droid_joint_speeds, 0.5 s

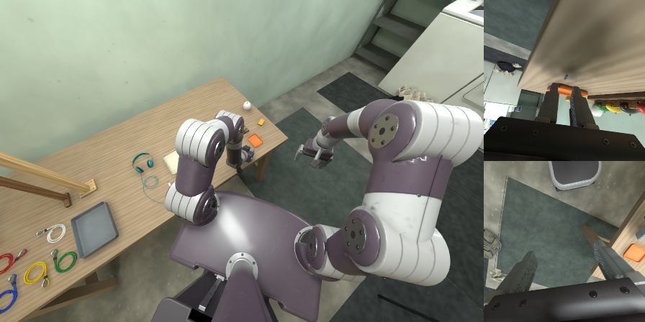R joints -8 7 39 99 0 35 8, 397 -142 243, 0 0 -100, 0 100 0, 94. L joints -3 43 69 71 -7 -53 0, 490 143 33, 75 -14 -64, 19 98 0, 22. Torso joints 764. Camera 2 22 860, 43 16 -89, 34 -94 0

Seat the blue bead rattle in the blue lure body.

[0.00, 0.00, 0.00, 0.00, 0.00, 0.00, 0.00, 0.00, 0.05, 0.08, 0.00, -0.06, -0.12, -0.04, 0.00, 0.84, 0.000]
